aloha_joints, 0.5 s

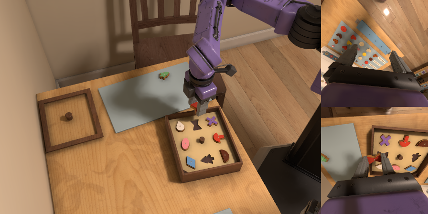R joints 92 100 91 126 -51 -114 90, 359 -417 890, -1 0 -100, 44 90 -1, 37. L joints 132 -9 36 53 9 -99 64, 581 5 1028, 0 0 -100, 0 100 0, 94. Torso joints 668. Base. Camera 921 -141 1694, -49 -36 -80, -59 80 0
[2.300, -0.155, 0.628, 0.929, 0.159, -1.720, 1.123, 1.00, 1.611, 1.749, 1.583, 2.204, -0.886, -1.990, 1.570, 0.40, 0.668, 0.000, 0.000, 0.000]

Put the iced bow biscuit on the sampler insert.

[2.299, -0.155, 0.628, 0.927, 0.160, -1.722, 1.123, 1.00, 1.589, 1.648, 1.560, 2.159, -0.945, -1.919, 1.848, 0.34, 0.668, 0.000, 0.000, 0.000]
